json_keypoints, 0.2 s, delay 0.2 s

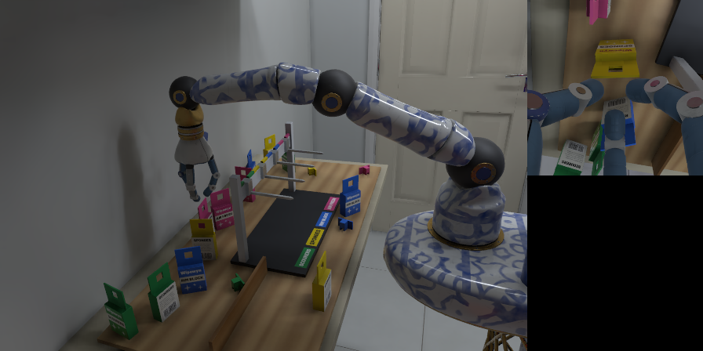R 674 128 201, 2 1 -100, -96 29 -2, 21, tips 0 -19 147, 16 9 147, -16 9 147. Base. Camera 147 926 673, 36 -83 -42, -93 -37 -7
{"arm": {"points": [671.2, 127.2, 320.7, 694.0, 122.0, 201.2, 654.4, 133.8, 200.3], "thumb": [0.0, -19.1, 146.6], "index": [16.2, 9.2, 146.7], "middle": [-15.9, 8.9, 146.6]}, "base": [0.0, 0.0, 0.000]}

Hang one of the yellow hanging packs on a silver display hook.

{"arm": {"points": [670.8, 133.7, 317.7, 695.6, 129.6, 198.5, 655.2, 140.0, 197.0], "thumb": [0.0, -19.1, 146.7], "index": [16.6, 9.3, 146.9], "middle": [-16.2, 9.2, 146.7]}, "base": [0.1, 0.1, 0.000]}
